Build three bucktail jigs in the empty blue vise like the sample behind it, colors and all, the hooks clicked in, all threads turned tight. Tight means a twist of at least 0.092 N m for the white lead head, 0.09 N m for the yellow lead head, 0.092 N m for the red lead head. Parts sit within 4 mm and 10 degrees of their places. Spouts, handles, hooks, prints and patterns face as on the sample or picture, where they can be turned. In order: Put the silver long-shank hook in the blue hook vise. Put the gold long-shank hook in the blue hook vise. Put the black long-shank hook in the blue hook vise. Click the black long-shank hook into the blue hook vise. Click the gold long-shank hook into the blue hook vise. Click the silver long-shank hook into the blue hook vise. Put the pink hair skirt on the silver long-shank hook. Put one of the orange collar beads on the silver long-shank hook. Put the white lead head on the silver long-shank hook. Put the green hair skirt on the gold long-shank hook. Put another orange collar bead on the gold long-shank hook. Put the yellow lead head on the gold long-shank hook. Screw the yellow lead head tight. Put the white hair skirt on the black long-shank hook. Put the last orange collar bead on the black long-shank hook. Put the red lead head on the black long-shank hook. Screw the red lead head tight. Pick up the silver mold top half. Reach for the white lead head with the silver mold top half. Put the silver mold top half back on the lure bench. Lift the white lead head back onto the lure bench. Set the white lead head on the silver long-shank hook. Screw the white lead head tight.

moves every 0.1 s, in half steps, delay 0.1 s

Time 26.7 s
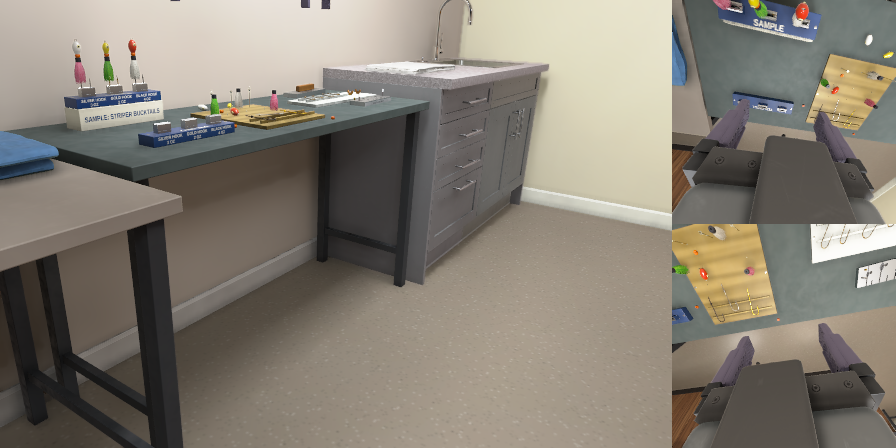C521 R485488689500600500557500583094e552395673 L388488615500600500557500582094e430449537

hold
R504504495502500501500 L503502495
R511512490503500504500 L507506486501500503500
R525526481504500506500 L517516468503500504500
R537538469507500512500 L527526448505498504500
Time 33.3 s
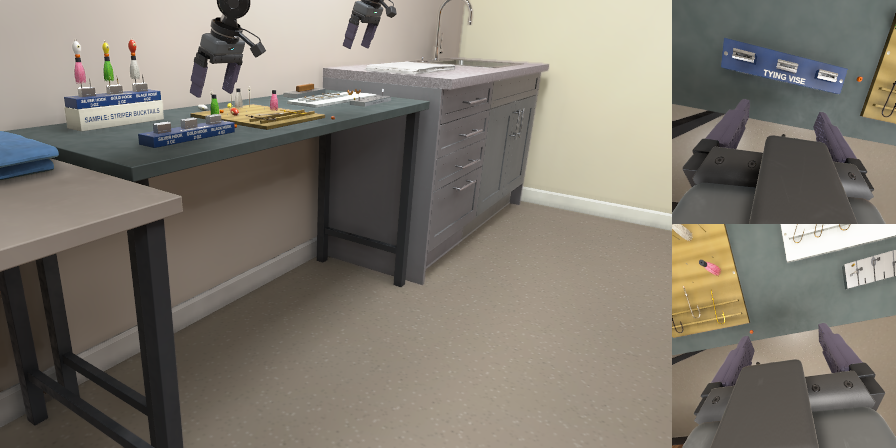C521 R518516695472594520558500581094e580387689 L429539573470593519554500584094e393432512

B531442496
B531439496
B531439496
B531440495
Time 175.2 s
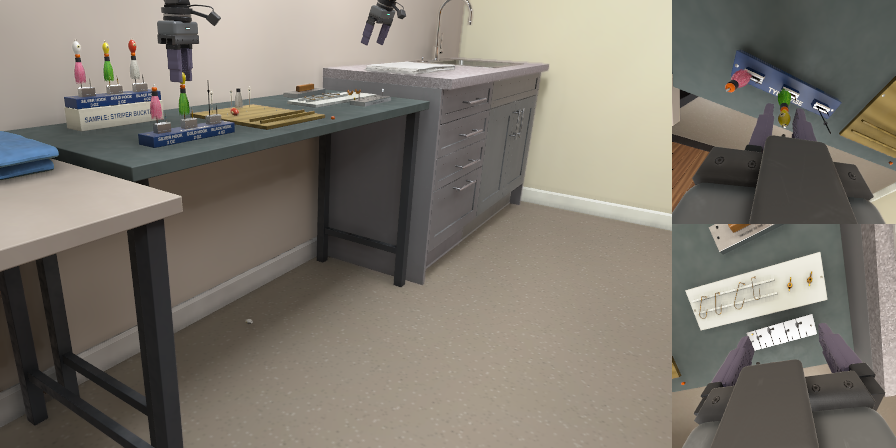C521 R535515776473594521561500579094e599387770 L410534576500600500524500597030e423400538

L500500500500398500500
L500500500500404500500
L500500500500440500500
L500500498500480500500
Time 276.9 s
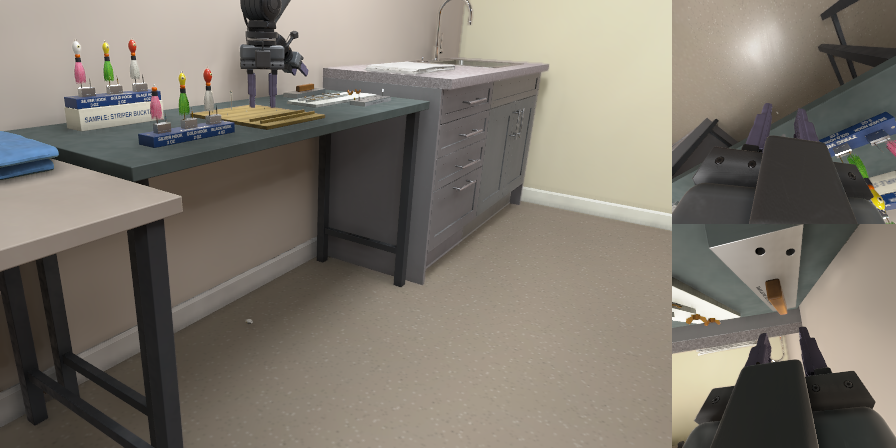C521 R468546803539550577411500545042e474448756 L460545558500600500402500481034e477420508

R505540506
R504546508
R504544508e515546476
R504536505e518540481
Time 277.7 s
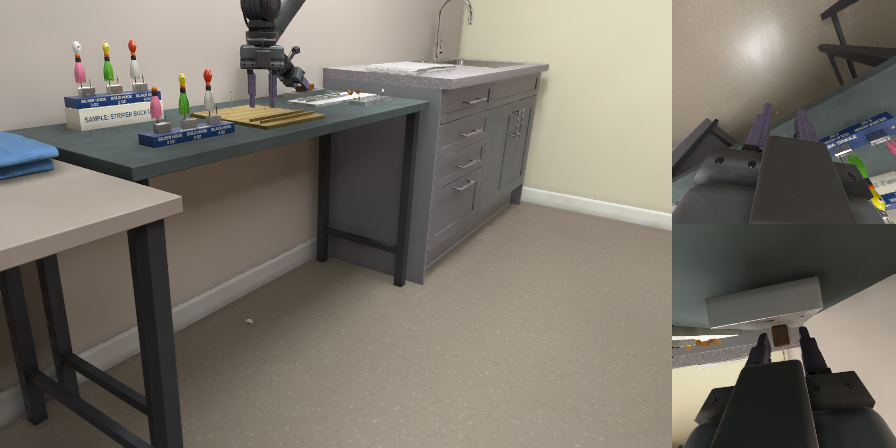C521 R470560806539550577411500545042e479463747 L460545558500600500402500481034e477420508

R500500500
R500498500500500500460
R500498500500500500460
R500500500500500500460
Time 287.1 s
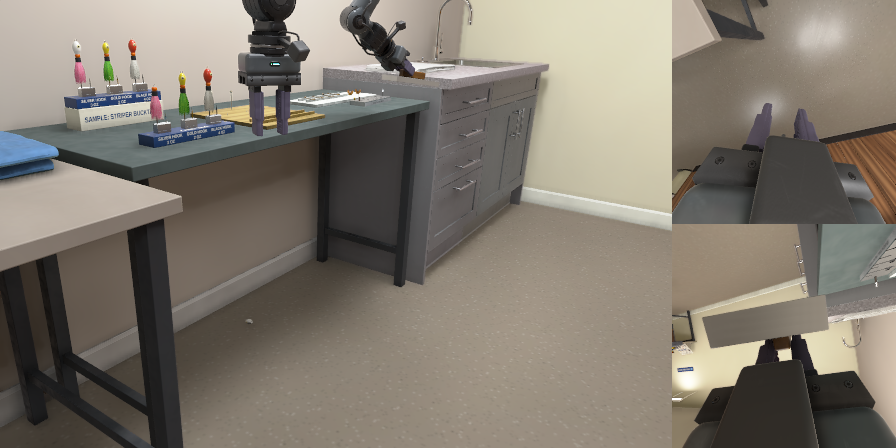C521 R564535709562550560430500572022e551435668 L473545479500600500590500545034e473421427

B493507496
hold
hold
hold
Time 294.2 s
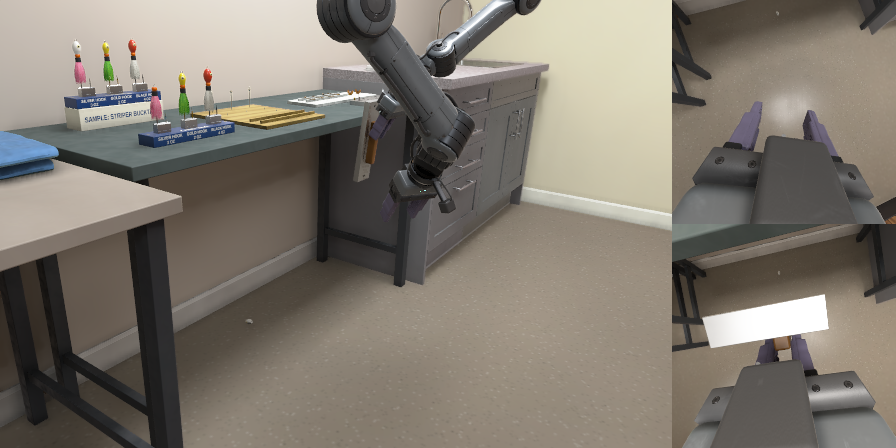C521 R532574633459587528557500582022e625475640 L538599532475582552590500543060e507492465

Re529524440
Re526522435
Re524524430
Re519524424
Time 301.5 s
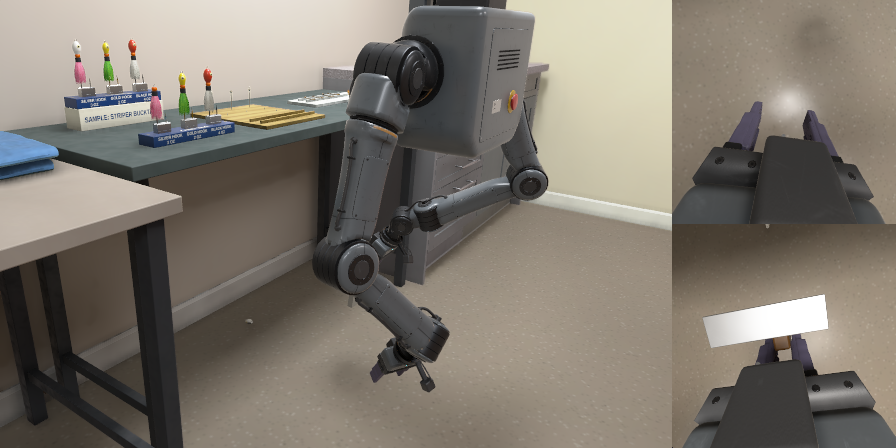C521 R532682633459587528557500582022e634593600 L538706532475582552590500543060e507599465

R499540502e501540498 L499546502e502542501
R499534502e502540499 L499540502e498540499
R499534502e504538501 L498540501e498540499
R499538502e502540501 L498542501e500540500
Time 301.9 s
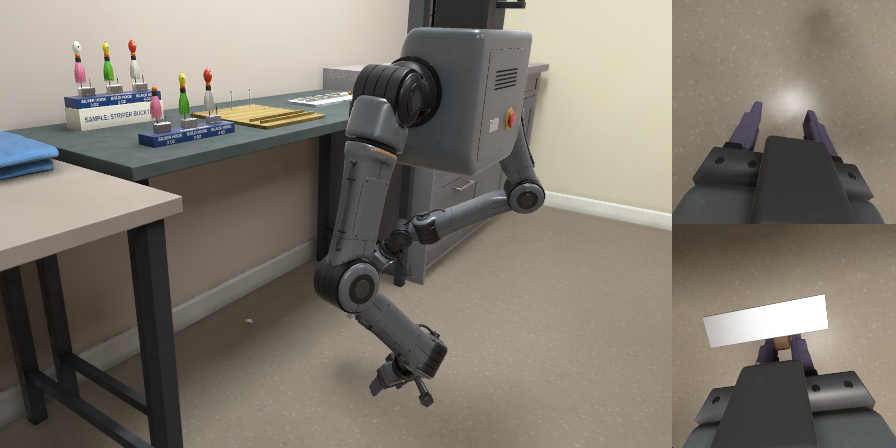C521 R532692633459587528557500582022e633603600 L538717532475582552590500543060e508608466

R499538502e502540499 L500542500e500540500
R499534502e504538499 L500538500e499540498
R502532501e504538499 L499538502e499540498
R500534500e504538499 L499540502e500540500
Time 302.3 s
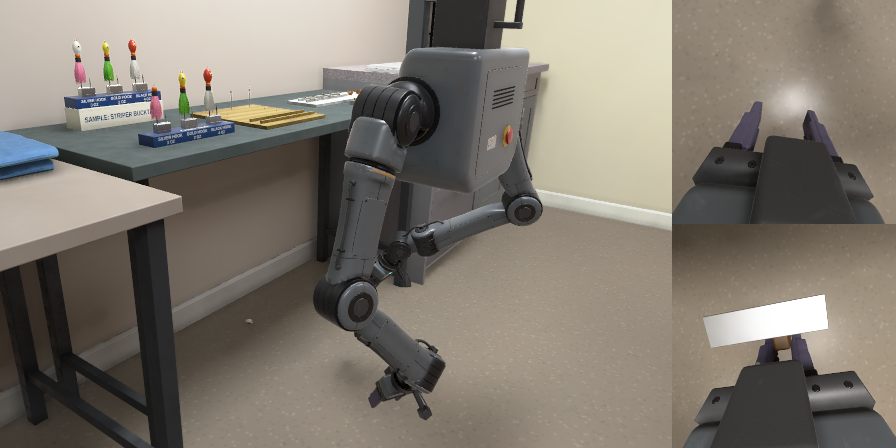C521 R532701633459587528557500582022e633612600 L538725532475582552590500543060e508617466

R499536502e502538501 L499540502e500540500
R499536502e502538501 L499540502e500540500
R499534502e502538499 L499540502e500540500
R499532502e504538499 L499538502e498540499
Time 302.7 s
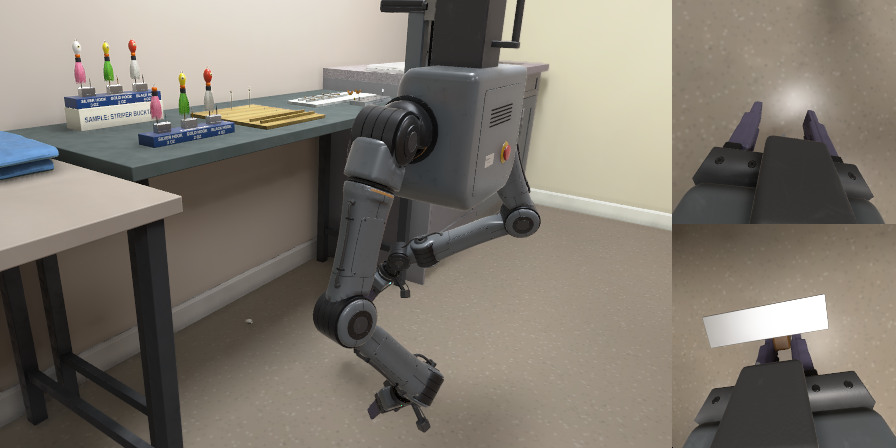C521 R532710633459587528557500582022e633621600 L538734532475582552590500543060e508626466

R499534502e504538501 L500540500e498540499
R500534500e504538501 L500538500e499540498
R500524500e506536500 L499530502e493538494
R499512502e504526499 L499518502e493526496
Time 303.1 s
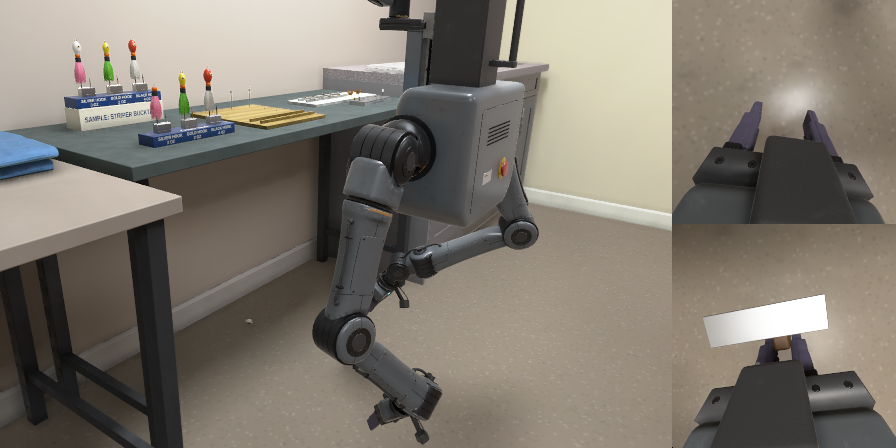C521 R532719633459587528557500582022e633630600 L538743532475582552590500543060e508635466

hold
hold
hold
hold
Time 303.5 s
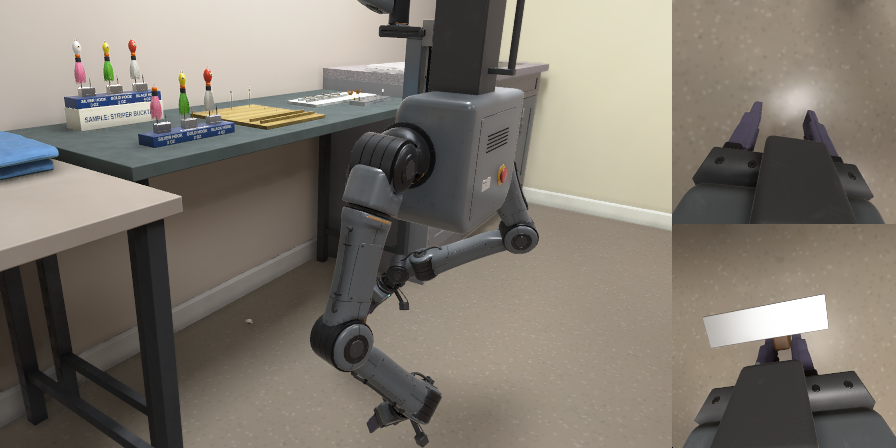C521 R532720633459587528557500582022e634633600 L538744532475582551590500543060e507638465

hold
B502500500
B509500500
B520501500
B532502499
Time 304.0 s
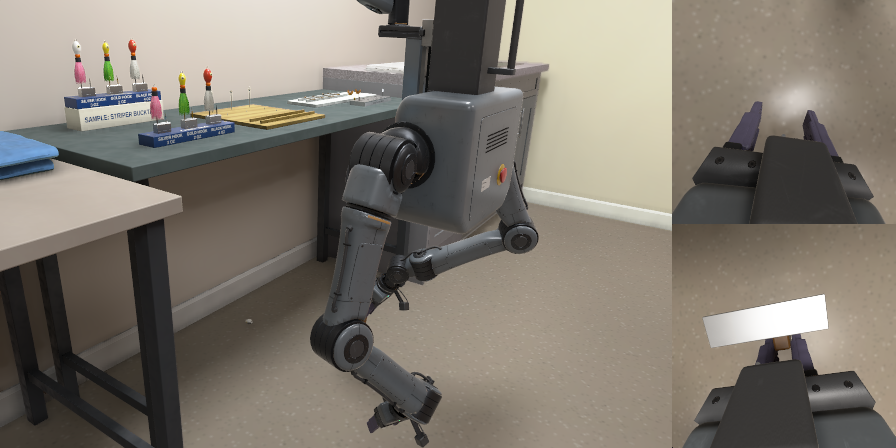C521 R532720633459587528557500582022e632633601 L538744532475582551590500543060e506638466

B543502499
B553502499
B559503499
B562503499
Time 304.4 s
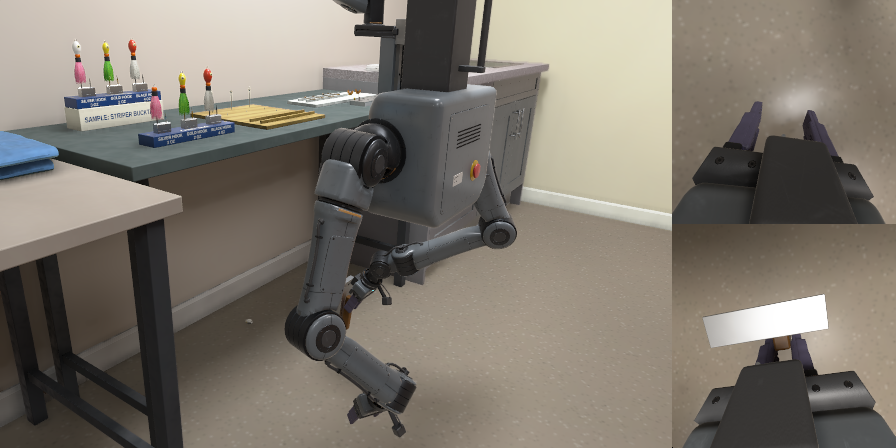C521 R516720643459587528557500582022e618633610 L522744541475582552590500543060e491638476

B562503499
B560503499
L502500499 B556503500
B549502500
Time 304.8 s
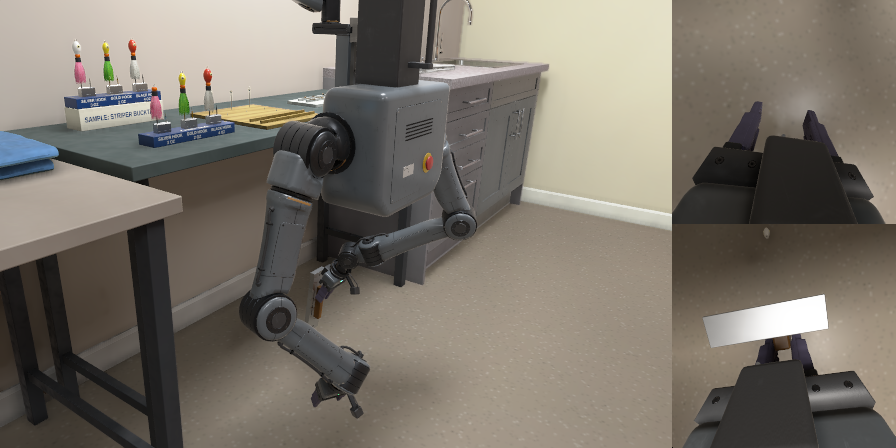C521 R492720658459587529557500582022e594633624 L498744557475582552590500543060e467638490

B539501499
B528501499
B516501500
hold
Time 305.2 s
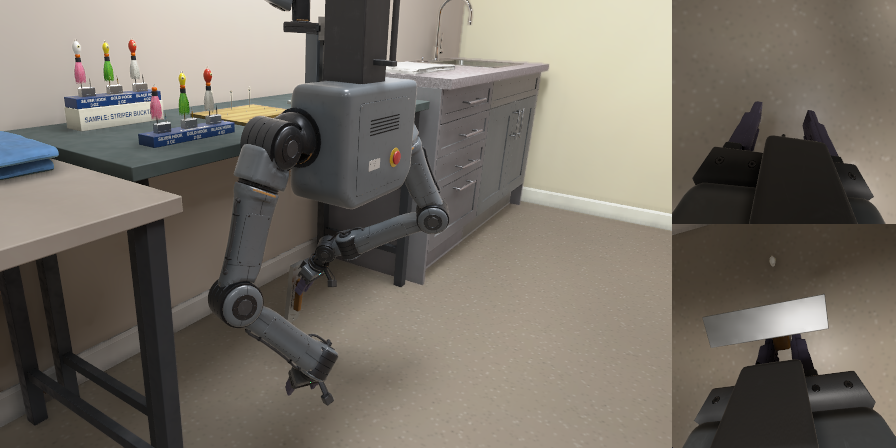C521 R476720669459587529558500582022e579633634 L481744568475582552590501543060e452638500

hold
hold
hold
hold
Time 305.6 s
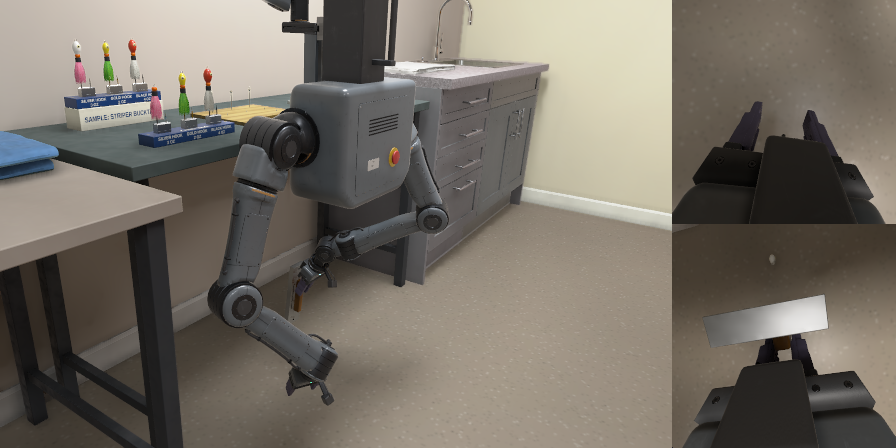C521 R477720668460587528557500582022e578633634 L483744566476582552590500543060e451638500

hold
hold
hold
hold
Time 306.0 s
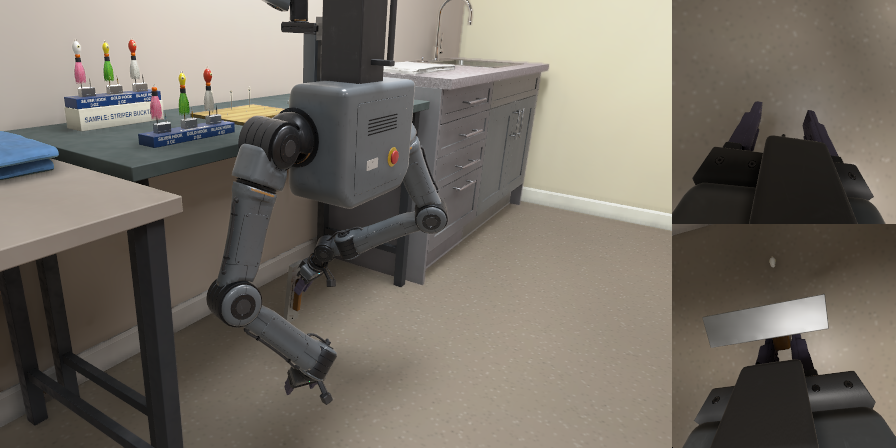C521 R476720669459587529557500582022e578633634 L481744567475582552590500543060e451638501

R493496504
R475494514
R453494527503500505500
R437496533504498507500
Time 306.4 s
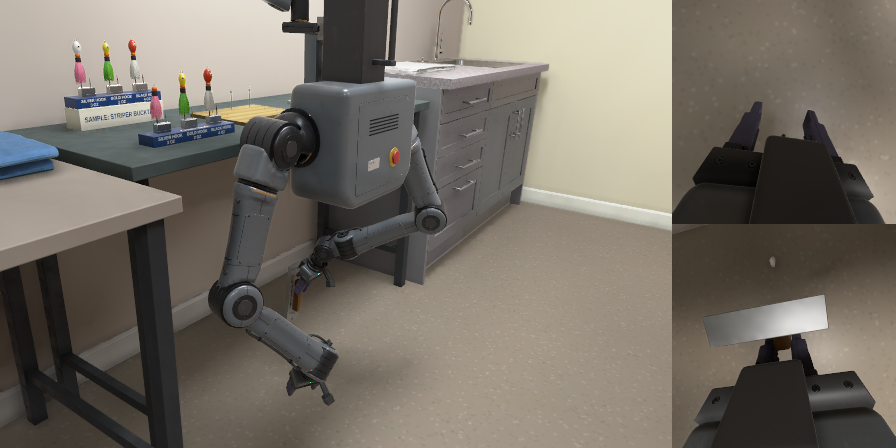C521 R475720669459587529557500582022e576634635 L483744566475582552590500543060e451638501

R428496537504498507500
R429498539505500505500
R430502543505500505500
R432506546506500508500 L499500502
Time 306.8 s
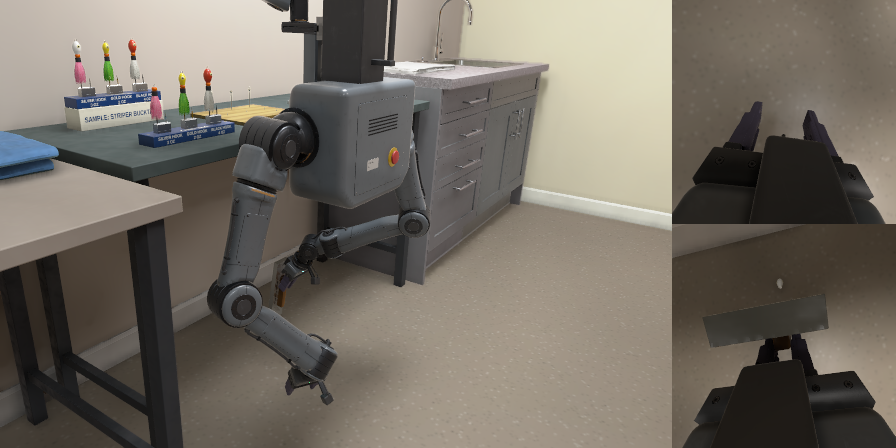C521 R460721677456585530557500582022e564639638 L482744567475582552590500543060e451638501

R433506548506500510500
R436506547506500508500
R436508547504500507500
R439508542504500507500
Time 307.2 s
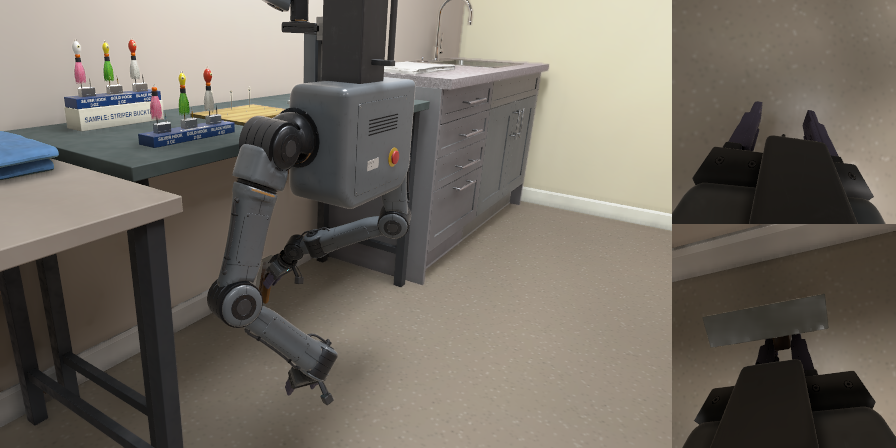C521 R445723687453582533557500582022e549641643 L482744567475582552590500543060e451638501

R454508533505500505500
R467510524
R476512520503500503500
R476512518503500505500
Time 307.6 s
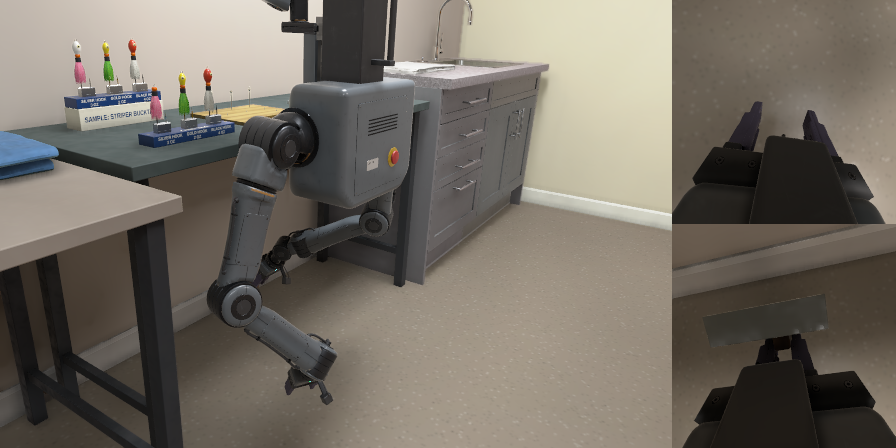C521 R434727695451580534557500582022e536641646 L482744567475582552590500543060e451638501

R479510517
R481506516
R487500509
hold
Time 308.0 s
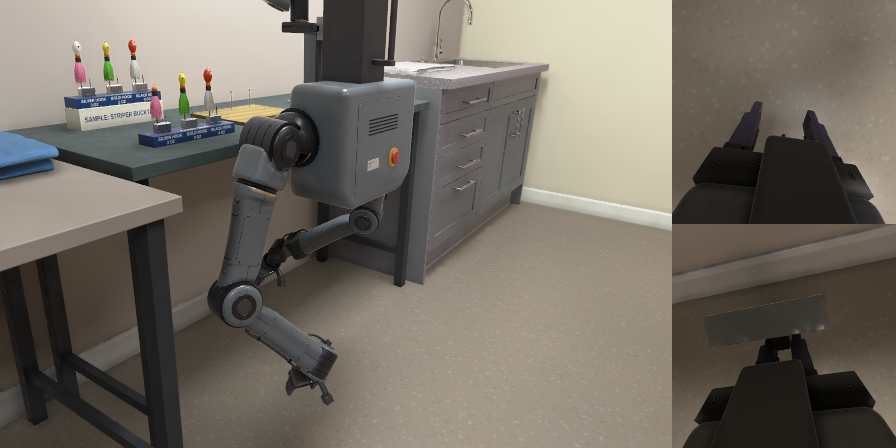C521 R430730698450579534557500582022e528640648 L482744567475582552590500543060e451638501

hold
hold
hold
hold
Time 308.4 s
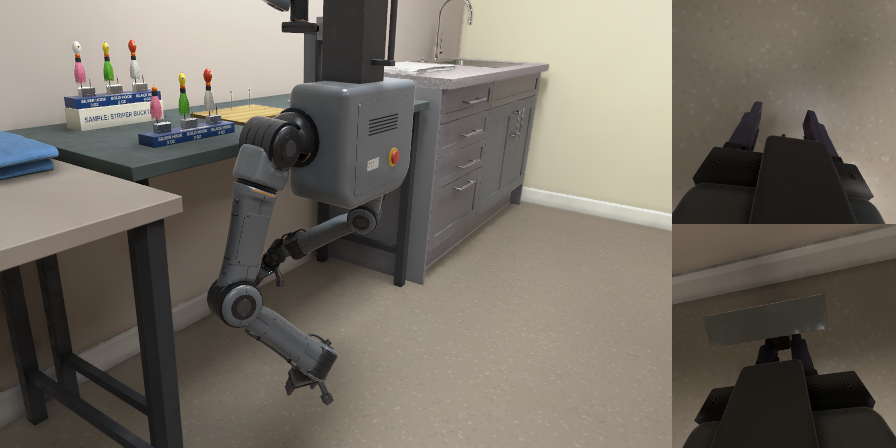C521 R429730698450579534557500583022e528640648 L482744567475582552590500543060e451638501

hold
hold
R499504502
R500514500
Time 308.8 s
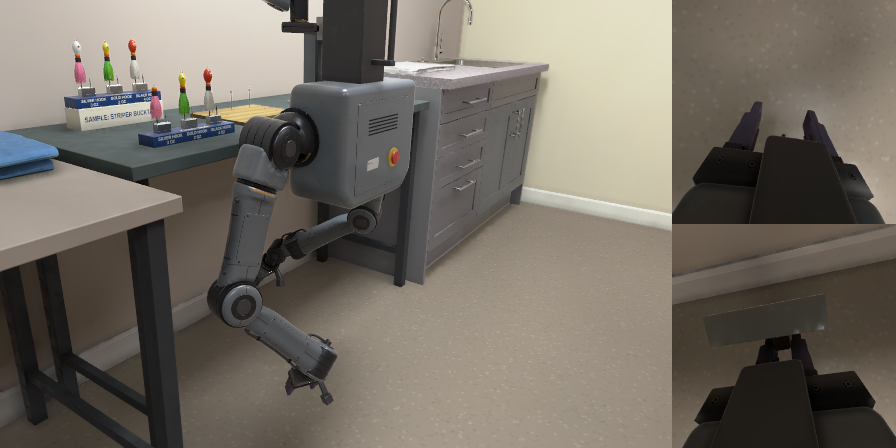C521 R429730698450579534557500582022e528640648 L482744567475582552590500543060e451638501

R498520499
R498520501
R498522501
R498522499
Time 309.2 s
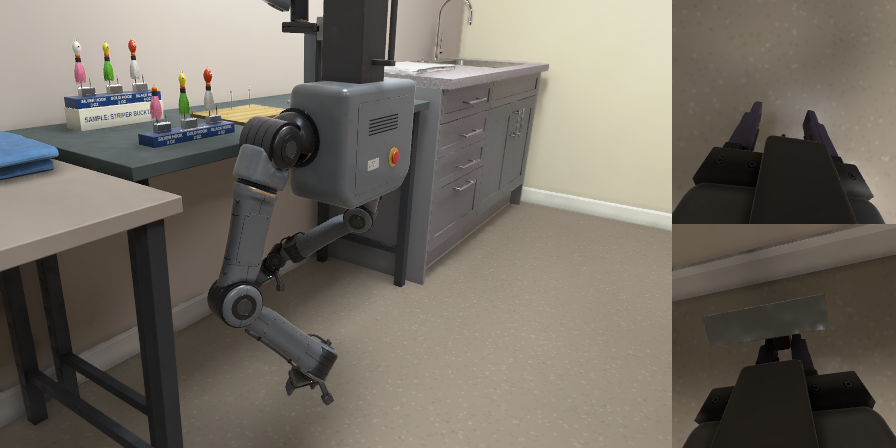C521 R429735698450579534557500582022e524639648 L482744567475582552590500543060e451638501

R508512494
R520502489501500498500
R525498486499500498500
R526496486499500498500
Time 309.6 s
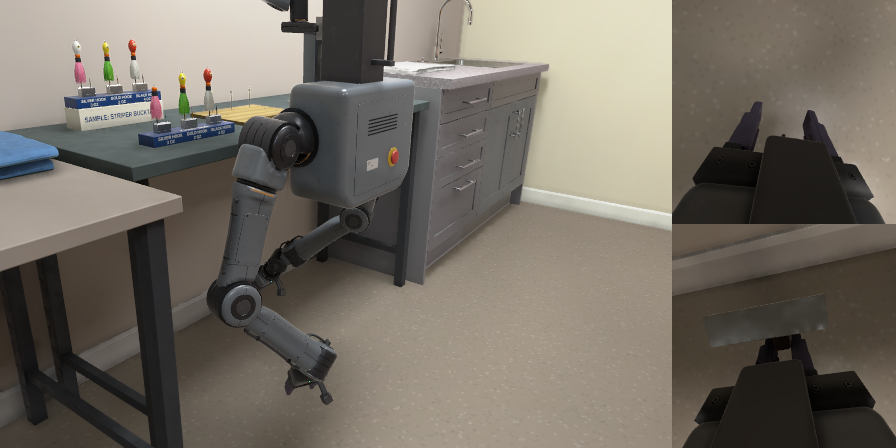C521 R431739696450580534557500582022e523639648 L482744567475582552590500543060e451638501

R525494486499500498500
R521492485499500498500
R521492485499500498500
R521492485499500498500
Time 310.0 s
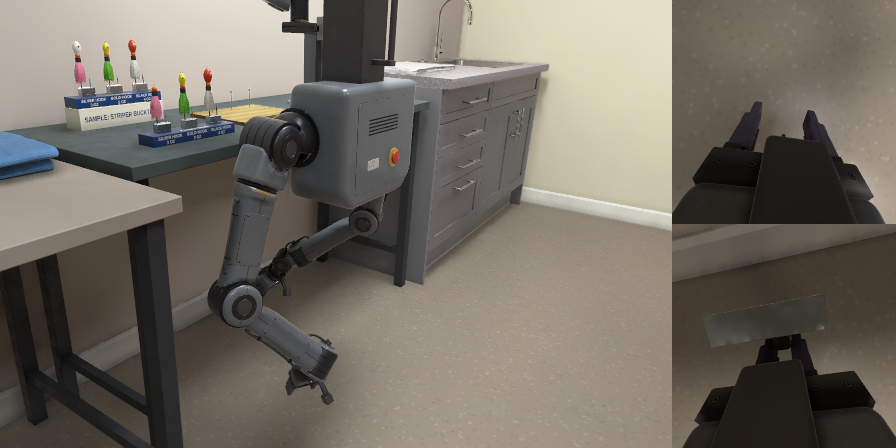C521 R437739693454582532557500582022e530641646 L482744567475582552590500543060e451638501

R525494486499500498500
R525494486499500498500
R522494487498500499500
R515494490498500499500
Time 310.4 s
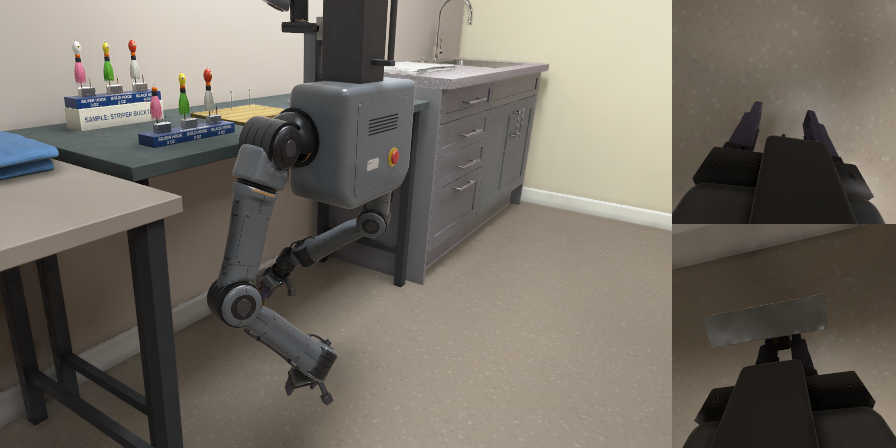C521 R442738689457585530557499582022e536642644 L482744567475582552590500543060e451638501

R507494496
hold
hold
hold
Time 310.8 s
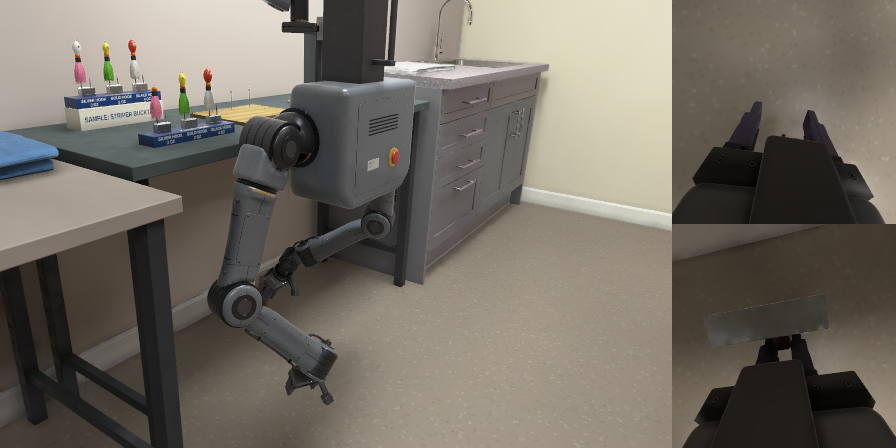C521 R444738687458586529557500582022e538642643 L482744567475582552590500543060e451638501

hold
R499496502
hold
hold
